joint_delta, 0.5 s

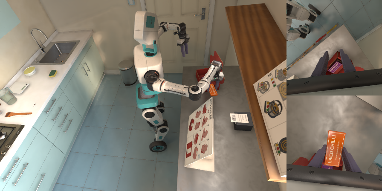R joints 90 36 -88 85 90 -92 -39, 523 -188 109, 0 0 -100, -100 2 0, 54. L joints 94 55 -68 121 103 -100 24, 386 191 226, 10 -14 -98, 71 71 -3, 40. Torso joints 387. Base. Camera 66 -1202 1279, -8 67 -73, 98 -7 -17

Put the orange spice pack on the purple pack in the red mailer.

R524309501372513487554496 L499501500501499501500500 B500500500
